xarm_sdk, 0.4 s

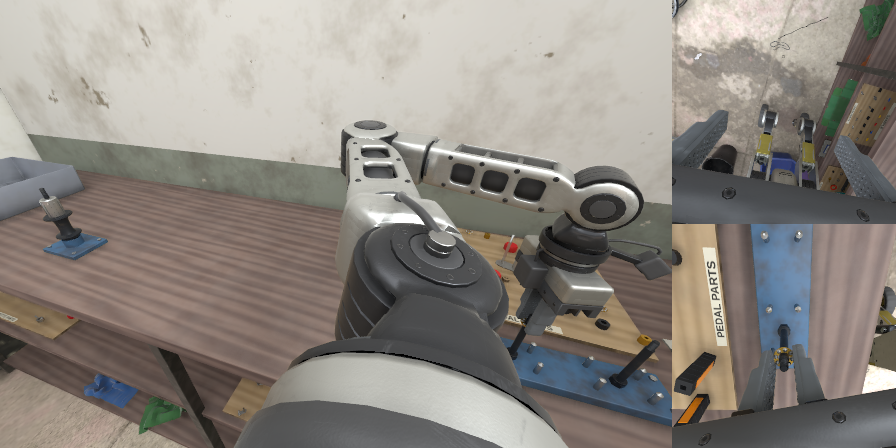R -150 -435 111, 0 0 -100, -17 99 0, 19. L 452 108 357, 0 0 -100, 0 -100 0, 110. Base. Head -74 32. Camera 64 -86 455, 23 -82 -52, -96 -27 0
right.set_servo_cartesian([-149.7, -434.5, 111.3, 180.0, 0.0, -170.2])
right.set_gripper_position(147)
left.set_servo_cartesian([452.3, 108.0, 357.1, 179.9, 0.0, 0.1])
left.set_gripper_position(850)
base.move(0.0, 0.0, 0.0)
head.move(-74.4, 31.5)

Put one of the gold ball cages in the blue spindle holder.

right.set_servo_cartesian([-149.6, -434.7, 63.0, 179.9, -0.1, -170.2])
right.set_gripper_position(72)
left.set_servo_cartesian([452.2, 107.8, 357.2, 180.0, 0.0, 0.1])
head.move(-74.3, 31.5)
